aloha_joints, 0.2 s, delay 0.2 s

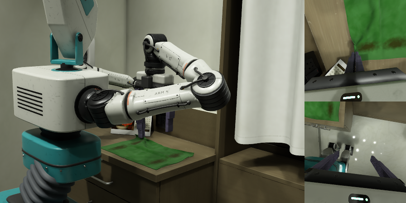R joints 119 65 -74 136 -50 108 -100, 244 -239 1086, 0 0 -100, 0 -100 0, 128. L joints 97 26 -113 57 -76 72 -62, 629 239 868, 10 0 -100, -100 0 -10, 3. Torso joints 339. Camera -615 -1119 1405, 68 71 -20, 72 -69 2
[1.689, 0.454, -1.975, 0.998, -1.330, 1.251, -1.074, 0.03, 2.070, 1.129, -1.293, 2.375, -0.870, 1.882, -1.747, 1.00, 0.339]

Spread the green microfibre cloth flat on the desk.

[1.688, 0.457, -1.977, 1.005, -1.337, 1.241, -1.068, 0.14, 2.069, 1.129, -1.293, 2.375, -0.870, 1.882, -1.747, 1.00, 0.339]
